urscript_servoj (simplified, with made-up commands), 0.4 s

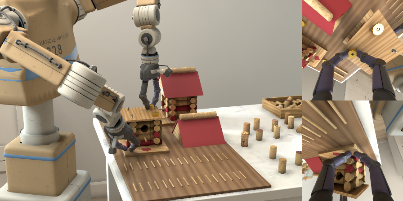R joints 71 19 -114 105 -21 -19 -18, 292 34 36, 6 65 -76, -100 9 0, 4, tips 0 -11 146, 0 10 146. L joints 115 19 -127 118 -55 8 -107, 336 187 142, 0 0 -100, -35 -94 0, 16, tips 0 16 146, 0 -16 146. Torso joints 495. Base. Camera 706 -1444 658, -21 93 -29, 98 22 -1
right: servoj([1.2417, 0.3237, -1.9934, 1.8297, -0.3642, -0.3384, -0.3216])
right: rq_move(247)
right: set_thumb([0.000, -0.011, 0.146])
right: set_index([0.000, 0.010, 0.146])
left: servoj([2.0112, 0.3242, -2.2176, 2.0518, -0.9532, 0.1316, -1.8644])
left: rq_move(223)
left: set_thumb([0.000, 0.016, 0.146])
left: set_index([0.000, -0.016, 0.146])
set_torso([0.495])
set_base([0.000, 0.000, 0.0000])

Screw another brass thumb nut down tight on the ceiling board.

right: servoj([1.2353, 0.3181, -1.9981, 1.8156, -0.3690, -0.3326, -0.3211])
right: rq_move(240)
right: set_thumb([0.000, -0.013, 0.147])
right: set_index([0.000, 0.010, 0.147])
left: servoj([2.0467, 0.3006, -2.2694, 2.0561, -0.8959, 0.1450, -2.7469])
left: rq_move(253)
left: set_thumb([0.000, 0.003, 0.140])
left: set_index([0.000, 0.002, 0.138])
set_base([0.000, 0.000, -0.0005])
